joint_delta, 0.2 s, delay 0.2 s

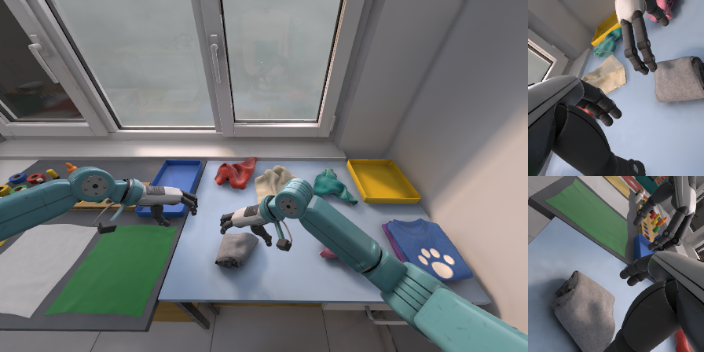R joints 47 11 -50 97 49 -73 -18, 459 52 804, 1 6 -100, 27 96 6, 96, tips 16 -21 118, 21 114 119, 4 116 120. L joints 68 65 -71 104 94 -45 -32, 503 244 838, 5 -7 -100, -50 86 -8, 60, tips 15 -9 124, 21 -84 125, 4 -84 125. Torso joints 243. Base. Head 0 43. Camera 177 0 1303, 73 0 -68, 0 -100 0

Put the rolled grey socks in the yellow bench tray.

R503440470432461536503500t499500500i500501500m500500500 L500500500500501500499500t500500500i500500500m500500500 B500500500
